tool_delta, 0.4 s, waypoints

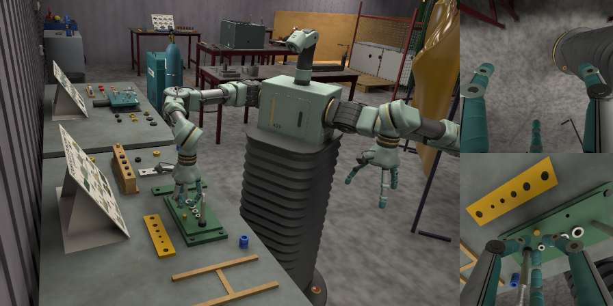R -105 654 1030, -2 100 1, 53 1 85, 22, tips 0 -19 147, 16 9 147, -16 10 147. L 477 525 960, 0 100 0, -82 0 58, 142, tips 0 82 147, 71 -41 147, -71 -41 147. Base. Camera 753, 3 41 91, 100 -7 0

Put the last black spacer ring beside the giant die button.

R550527442500500498501t500500500i500500500m500500500 L500499500500500500500 B500500500
